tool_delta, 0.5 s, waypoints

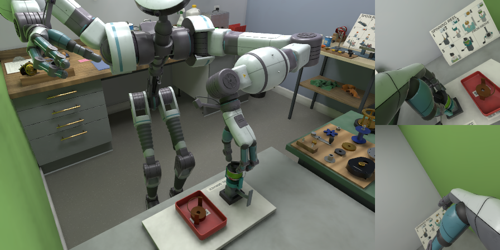R -263 218 624, 89 38 -26, -20 -19 -96, 119, tips 21 -14 152, 30 130 154, 6 130 155. L 152 562 650, -3 100 0, -59 -2 81, 38, tips 21 -29 153, 33 -87 155, 9 -87 154. Base. Camera 735, 0 54 84, 100 0 0

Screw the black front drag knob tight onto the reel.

R500500500t500500500i500500500m500500500 L501500500502498466488t500494500i500505500m500505500 B500500500
